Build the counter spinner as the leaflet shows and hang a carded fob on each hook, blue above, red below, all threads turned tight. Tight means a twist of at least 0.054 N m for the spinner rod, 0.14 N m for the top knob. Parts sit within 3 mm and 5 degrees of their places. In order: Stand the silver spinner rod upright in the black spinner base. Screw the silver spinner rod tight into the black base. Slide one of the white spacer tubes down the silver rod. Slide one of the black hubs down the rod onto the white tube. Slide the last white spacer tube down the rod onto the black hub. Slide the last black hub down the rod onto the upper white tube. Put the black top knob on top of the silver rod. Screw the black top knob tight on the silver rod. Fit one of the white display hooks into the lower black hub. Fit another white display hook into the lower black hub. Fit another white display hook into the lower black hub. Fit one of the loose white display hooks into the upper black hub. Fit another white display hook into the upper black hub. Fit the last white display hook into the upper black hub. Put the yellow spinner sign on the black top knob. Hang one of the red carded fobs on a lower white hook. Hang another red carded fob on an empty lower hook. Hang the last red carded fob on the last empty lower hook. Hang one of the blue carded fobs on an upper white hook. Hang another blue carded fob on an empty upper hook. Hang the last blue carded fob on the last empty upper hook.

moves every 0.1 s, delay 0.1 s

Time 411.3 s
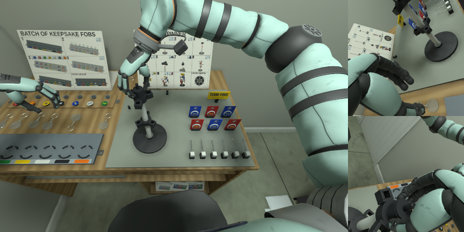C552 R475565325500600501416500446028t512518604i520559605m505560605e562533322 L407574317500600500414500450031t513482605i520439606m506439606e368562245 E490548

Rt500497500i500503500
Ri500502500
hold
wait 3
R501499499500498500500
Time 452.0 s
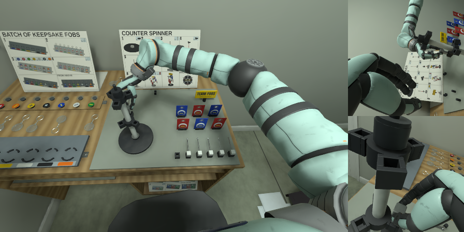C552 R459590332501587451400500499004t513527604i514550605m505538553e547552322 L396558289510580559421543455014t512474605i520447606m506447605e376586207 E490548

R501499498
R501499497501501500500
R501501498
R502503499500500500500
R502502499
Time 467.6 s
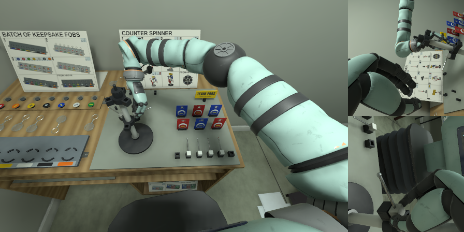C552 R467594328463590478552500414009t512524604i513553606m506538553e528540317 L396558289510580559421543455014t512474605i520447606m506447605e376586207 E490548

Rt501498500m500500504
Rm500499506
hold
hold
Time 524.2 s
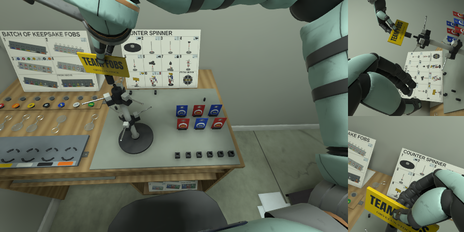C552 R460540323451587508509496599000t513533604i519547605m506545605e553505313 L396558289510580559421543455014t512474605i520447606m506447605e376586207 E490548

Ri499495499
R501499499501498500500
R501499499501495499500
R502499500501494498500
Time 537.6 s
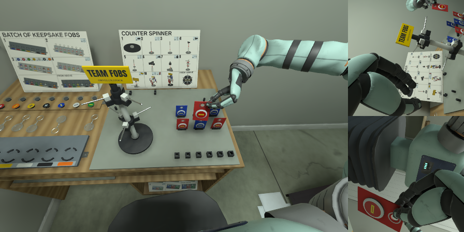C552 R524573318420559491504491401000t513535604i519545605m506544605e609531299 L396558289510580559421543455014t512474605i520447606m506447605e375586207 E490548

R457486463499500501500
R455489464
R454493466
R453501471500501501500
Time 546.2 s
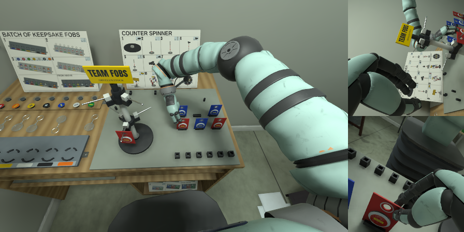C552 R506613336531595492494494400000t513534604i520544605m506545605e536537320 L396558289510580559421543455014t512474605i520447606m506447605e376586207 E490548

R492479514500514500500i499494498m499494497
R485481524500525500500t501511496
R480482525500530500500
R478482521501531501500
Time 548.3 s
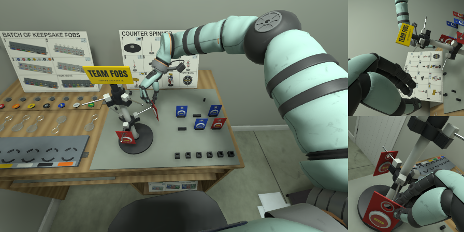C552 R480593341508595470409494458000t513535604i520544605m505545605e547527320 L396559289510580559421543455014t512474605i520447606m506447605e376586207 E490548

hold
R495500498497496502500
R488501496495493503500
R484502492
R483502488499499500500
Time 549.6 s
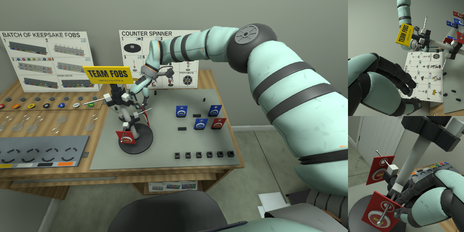C552 R471596336507594465411490455000t513535604i520544605m505545605e539532320 L396559289510580559421543455014t512474605i520447606m506447605e376586207 E490548

Rt500499500i500501500m500501500
Rt500499500i501502500m500502500
Rt500499500i500502500m500502500
Rt500498500i500503500m500502500
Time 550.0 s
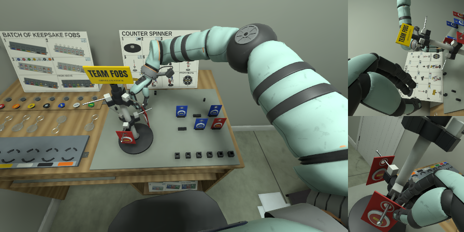C552 R471596336507594465411490455001t513533604i521546605m505547605e539532320 L396559289510580559421543455014t512474605i520447606m506447605e376586207 E490548

Rt500494500i500506500m500505500
Rm500505500
Ri500504500
hold
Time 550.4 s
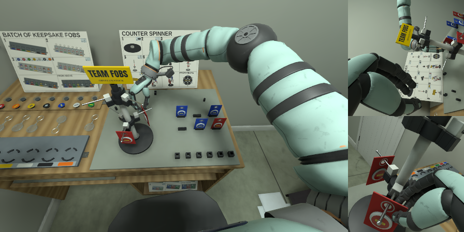C552 R471596336507594465411490455011t512528604i520551605m505551605e539532320 L396559289510580559421543455014t512474605i520447606m506447605e376586207 E490548

Rt500499500
hold
hold
hold
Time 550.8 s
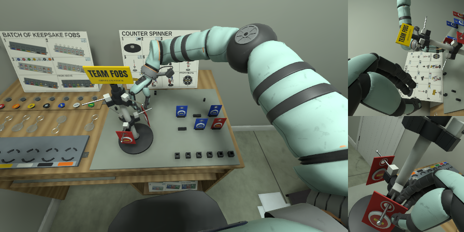C552 R471596336507594465411490455013t513527604i520552605m505552605e539532320 L396559289510580559421543455014t512474605i520447606m506447605e376586207 E490548

R501496499
R499487502
R500478505500502500500
R513475504497509498500
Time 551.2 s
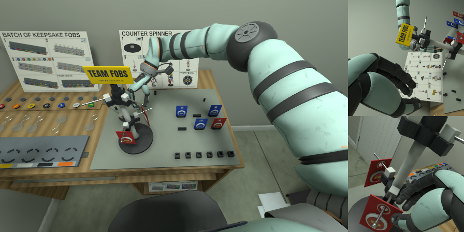C552 R470591337507594465411490456013t513527604i520552605m505552605e539530320 L396559289510580559421543455014t512474605i520447606m506447605e376586207 E490548

R528477503494517496500
R540482502491524496500
R547488501489528496500
R549495500488529497500e554484492
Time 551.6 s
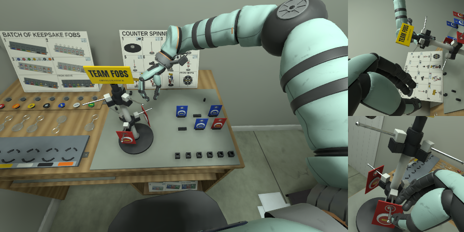C552 R485583338498588453401493490013t513527604i520552605m505552605e560520319 L396559289510580559421543455014t512474605i520447606m506447605e376586207 E490548

R548501500488528498500e551488488
R548505500488528499500
R548508500488528500500
R549510499489529502500
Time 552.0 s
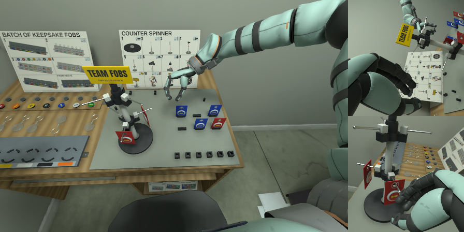C552 R505585338476579443406496534013t513527604i520552605m505552605e583517312 L396559289510580559421543455014t512474605i520447606m506447605e376586207 E490548

R550510499489529503500
R550510499490528505500
R549511498491528506500
R548512497491529507500
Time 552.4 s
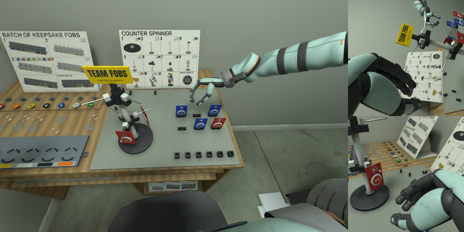C552 R526590338446567450431499572013t513527604i520552605m505552605e605521299 L396558289510580559421543455014t512474605i520447606m506447605e375586207 E490548

R548514497492529507500
R547516497494528508500
R546519497495528510500
R544523497496527510500
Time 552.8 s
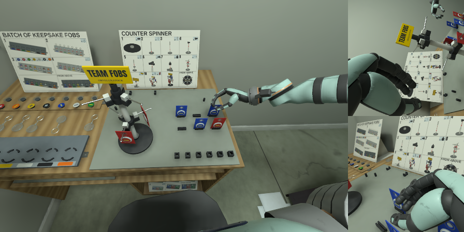C552 R546597338420554473469501595013t513527604i520552605m505552605e621529282 L396558289510580559421543455014t512474605i520447606m506447605e375586208 E490548

R541525497497525509500
R535526497498522508500
R528526497499519507500
R511523498500513505500
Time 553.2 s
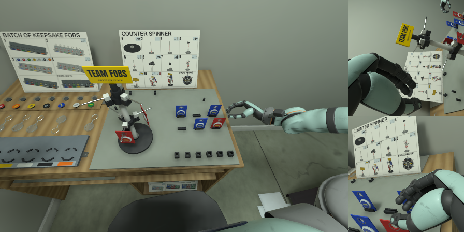C552 R561609338410543501502503600013t513526604i520552605m505552605e625535276 L396558289510580559421543455014t512474605i520447606m506447605e375586208 E490548

R494518498500506502500e496511513
R486512498
R486507499500501500500
R491503499
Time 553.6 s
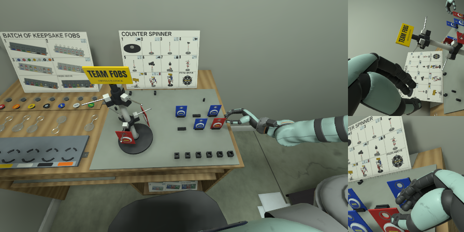C552 R557616338409541506508503600013t513526604i520552605m505552605e624540280 L396559289510580559421542455014t512474605i520447606m506447605e375586208 E490548

hold
hold
hold
hold
hold
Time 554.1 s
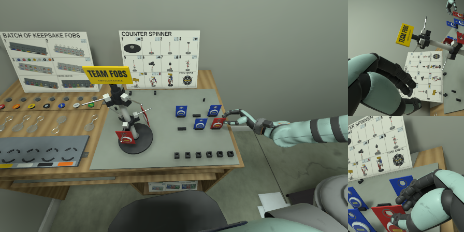C552 R556616338409541506508503600013t513526604i520552605m505552605e624541281 L396559289510580559421542455014t512474605i520447606m506447605e375586208 E490548

R499498499
R499498499
hold
R500498499
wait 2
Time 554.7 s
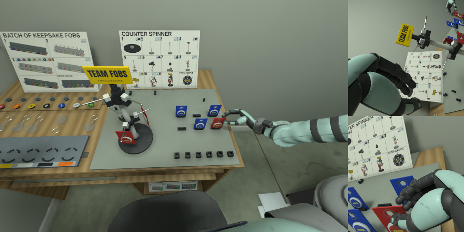C552 R556616338409541506508503600013t513526604i520552605m505552605e624541281 L396559289510580559421542455014t512474605i520447606m506447605e375586208 E490548

Rt500505500i500495500m500495500
hold
Ri500495500m500495500
Rt500504500i500495500m500495500
Rt500504500i500495500m500495500
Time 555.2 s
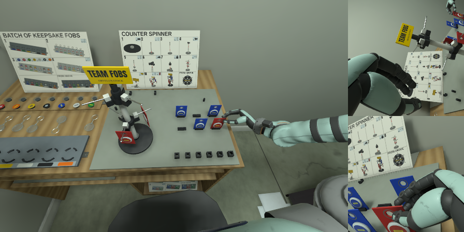C552 R556616338409541506508503600003t513531604i520547605m505547605e624541281 L396559289510580559421543455014t512474605i520447606m506447605e375586208 E490548

Rt500504500i500495500m500495500
R500493500t500502499i499499499m500499499
R499483501t501507497i498497498m500497497
R494473508500498500500t501512495i498496497m499495496
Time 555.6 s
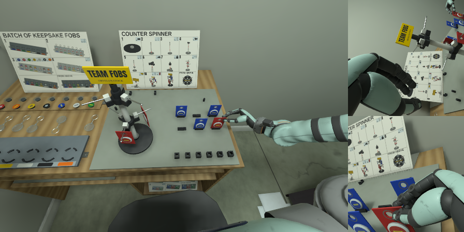C552 R556613338409541506508503600000t513533604i520544605m505545605e624539279 L396559289510580559421542455014t512474605i520447606m506447605e375586208 E490548

R488465519500496500500t502513495i499495498m499494497
R482459528500495500500
R480455533500495500500i499494498
R479455534500495500500t501511496
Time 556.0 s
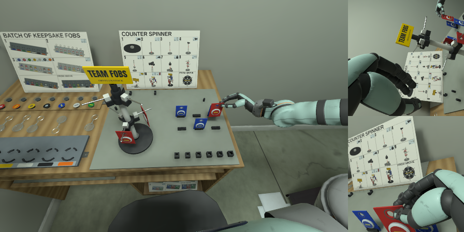C552 R549596350409541499501503600000t513534604i520544605m505544605e622533281 L396559289510580559421542455014t512474605i520447606m506447605e375586208 E490548

R477455533501494501500
R472457531500493501500
R466460530500492500500
R459466527500490500500e465478534
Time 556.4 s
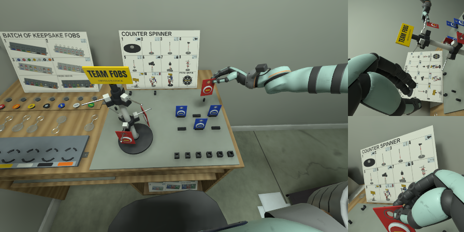C552 R536578364409541489489503599000t513534604i520544605m505544605e613525292 L396559289510580559421542455014t512474605i520447606m506447605e375586208 E490548

R453473522500489500500e459482536
R447480516500488500500e456487534
R443487511500486500500
R442493507500486501500
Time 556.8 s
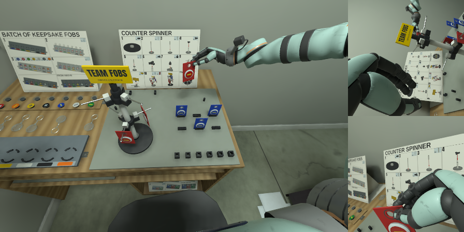C552 R513569371414541471470504595000t513534604i520544605m505544605e594518307 L396558289510580559421542455014t512474605i520447606m506447605e375586207 E490548

R441497504501486501500
R441499502501486501500
R441500500500486500500
R440503497500486500500
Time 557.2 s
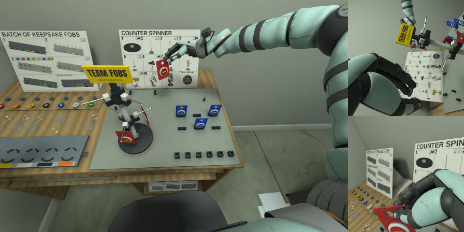C552 R487568372423541452449503586000t513534604i520544605m505544605e571522318 L396558289510580559421542455014t512474605i520447606m506447605e375586207 E490548

R441507494500486501500
R444511488500487501500
R448516481500489501500
R455520476500490501500
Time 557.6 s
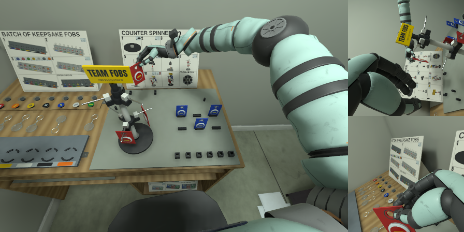C552 R463573367434541437432503573000t513534604i520544605m505544605e548532321 L396558289510580559421543455014t512474605i520447606m506447605e376586207 E490548

R463522472500491501500
R469522470500493501500
R474522469500494501500
R478520470500495501500
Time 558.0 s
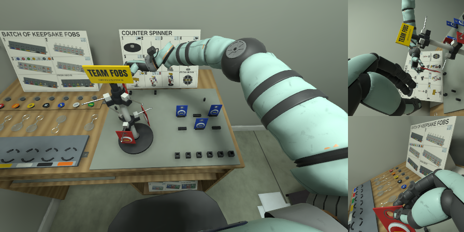C552 R448584354442541429423503564000t513534604i520544605m505544605e537540320 L396558289510580559421543455014t512474605i520447606m506447605e376586207 E490548

R482519471500496500500
R486516474500497500500
R490514477500497500500
R494509484500498500500
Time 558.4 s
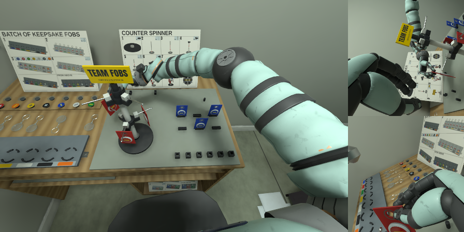C552 R440592343446541426420503560000t513534604i520544605m505544605e534544320 L396558289510580559421543455014t512474605i520447606m506447605e376586207 E490548

R498503493
hold
hold
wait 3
R503498499
